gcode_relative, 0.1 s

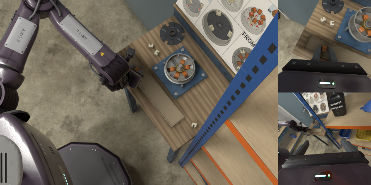R 348 -391 316, 52 69 -51, 54 -72 -43, 110. L 477 235 30, 46 24 -85, 46 -89 0, 26. Base. Camera 332 -192 1291, 9 26 -96, 89 -46 -4

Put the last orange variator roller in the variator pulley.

T2 G91 G1 X0.1 Y0.3 Z-0.6 A0.0 B0.0 C0.0 S6.6
